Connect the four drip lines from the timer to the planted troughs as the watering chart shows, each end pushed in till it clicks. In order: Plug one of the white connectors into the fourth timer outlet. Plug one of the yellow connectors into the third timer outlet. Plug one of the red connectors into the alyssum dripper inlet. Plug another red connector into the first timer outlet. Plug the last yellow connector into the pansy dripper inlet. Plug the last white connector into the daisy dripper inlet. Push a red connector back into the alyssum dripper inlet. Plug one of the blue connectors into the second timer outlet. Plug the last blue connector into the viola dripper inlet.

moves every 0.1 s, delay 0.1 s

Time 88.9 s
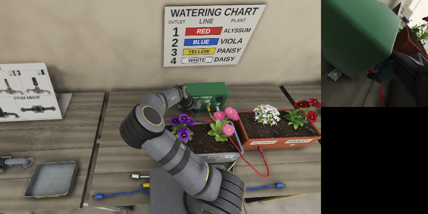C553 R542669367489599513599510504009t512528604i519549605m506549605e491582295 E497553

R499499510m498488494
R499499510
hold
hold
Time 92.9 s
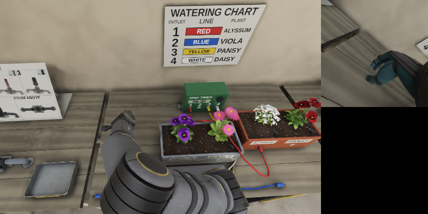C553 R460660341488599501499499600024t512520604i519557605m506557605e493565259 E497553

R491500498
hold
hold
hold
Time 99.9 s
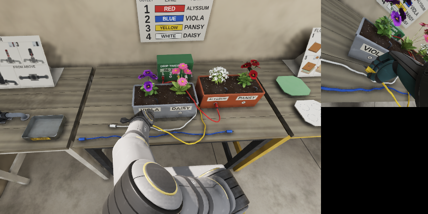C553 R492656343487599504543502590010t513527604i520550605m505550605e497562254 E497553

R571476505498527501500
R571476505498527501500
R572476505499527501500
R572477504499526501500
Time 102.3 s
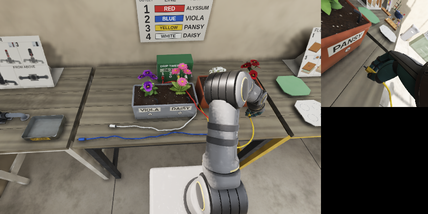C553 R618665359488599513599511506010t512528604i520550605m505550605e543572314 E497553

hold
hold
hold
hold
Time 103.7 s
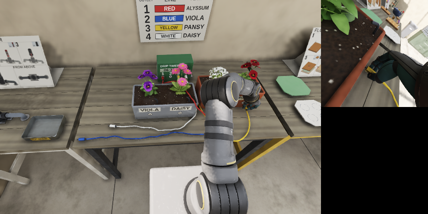C553 R619668374490598516599511499010t512528604i520550605m505550605e543583321 E497553

R500500506
R500500505
hold
hold
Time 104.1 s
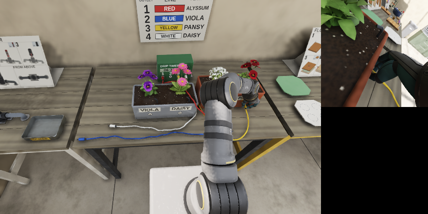C553 R619668376490598516599511499010t511528604i520550605m505550605e543584322 E497553

hold
R500500503t502519493i498490496m500490495
R500500504t502520492i498489496m500489494
hold
hold
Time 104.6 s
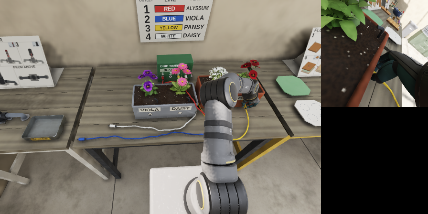C553 R619668376490598516599511499009t511528604i519549605m505550605e543584322 E497553

R499499503
hold
hold
R499500502
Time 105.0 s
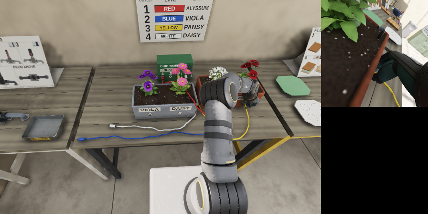C553 R619668376490598516599511499009t511528604i519549605m506550605e543584322 E497553

Rt504522490i499488495m499488494
R499500504t504523490
R499500507t504524490i498487495m499487494
R498499509i497488495m499487493
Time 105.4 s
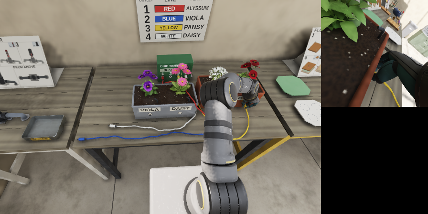C553 R619668376490598516599511499009t511528604i520549605m505550605e543585323 E497553

R498499511
hold
R498500509
Rt507523490i499487495
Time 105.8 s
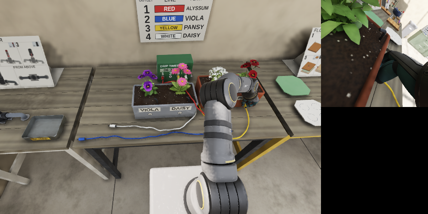C553 R619668378490598516599511499009t509528603i519549605m505550605e544586323 E497553

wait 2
R499500503t503513496i499494498m500493497
R500500500t499500500i499500500m500500501
R501500500t500499500i499501500m500501500
Rt500499500i499502500m500501500
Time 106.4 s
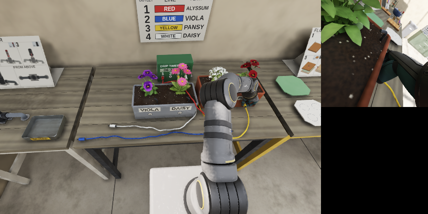C553 R619668378490598516599511499011t509527604i520550605m505551605e544585323 E497553

Rt500498499m500502499
R500498499t500498500i500503500m500503500
R499486497500499500500t502495500i500506500m500505500
R494474494500496500500i501505500
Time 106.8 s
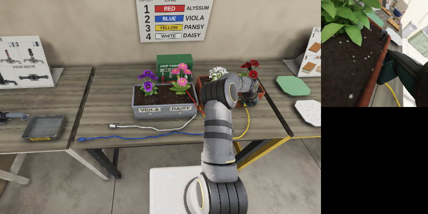C553 R619667378490598516599511499018t510524604i519554605m505555605e544585322 E497553

R478470487500490499500t503497501m500503500
R460475480499485499500i501502500
R443485477499482499500i500501500
R434493476499481499500
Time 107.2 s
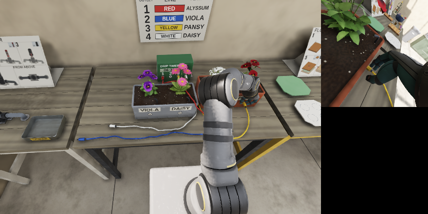C553 R607659372489598514599509514024t512521605i520558605m505558605e537573315 E497553

R429499478499482499500
R427503479499483499500
R427504479499483499500
R427505479500484499500
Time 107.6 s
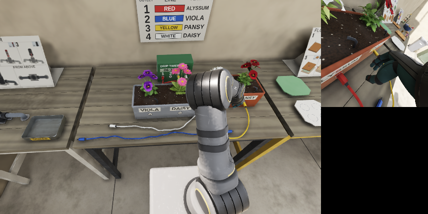C553 R584659365488599512594507533024t512521605i520558605m505558605e526563305 E497553

R428505480500484499500
R428505480500485499500
R428505480499485499500
R428504480500485499500
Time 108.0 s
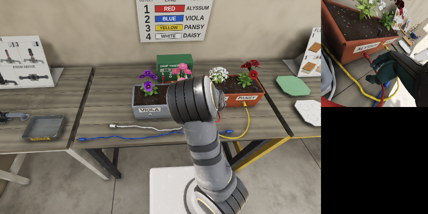C553 R564661360488599510588506546024t512521605i520558605m505558605e514560294 E497553

R428503480500484500500
R427502481500484500500
R427501483500484499500
R426500484500484499500
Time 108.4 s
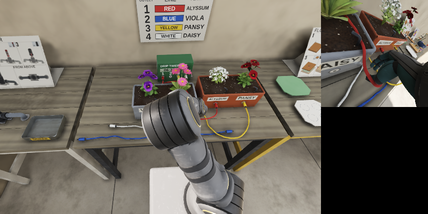C553 R541662354487599508579505561023t512522604i520558605m505558605e504559281 E497553

R425498486500483499500
R423498486500483499500t501494501
R423497487501483499500t501491501
R425499490501483499500t501496500
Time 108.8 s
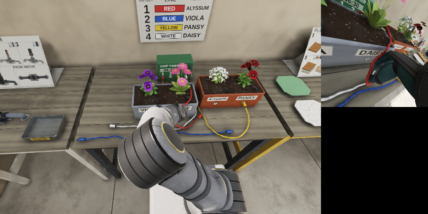C553 R515661349487599507565503576025t513521605i520558605m505558605e497562268 E497553

R426499492501482499500
R426499492500482499500t500500499
R425499493501482499500t499500500
R425500495501482499500t499500500
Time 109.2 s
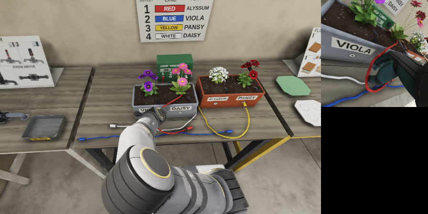C553 R492661347488599505550502587025t513521604i520558605m505558605e492566259 E497553

R425500496501482499500
R424500498501482500500
R423499500501482500500t500498501
R426499503501482500500
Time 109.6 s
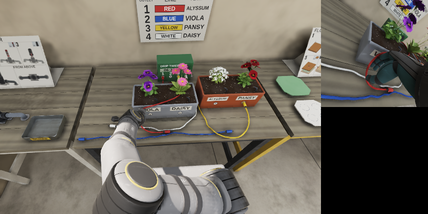C553 R471661346488599504534500594025t512520604i520558605m505558605e489570257 E497553

R432498506501483500500t500501500
R439497509501484500500t500501500
R451496509501487500500
R462496508501490500500
